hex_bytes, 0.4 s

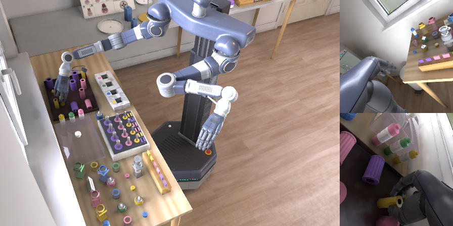R -529 1384 1335, -34 94 -5, 15 0 -99, 16, tips 16 32 124, 24 63 125, 6 65 125, -10 40 64, -21 39 57. L 239 1201 935, -11 98 -17, 55 20 81, 96, tips 15 12 123, 21 -106 124, 4 -106 125, -13 -107 122, -28 -104 102. Base. Camera 1442, 5 74 67, 100 -7 0

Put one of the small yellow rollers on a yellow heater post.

76C87C47C800800800FDA7ED7C081D7FD80D80A8038068128028007CD7FF8147EA800800800800800800000800800800800800800800800800800800800800800800800800800
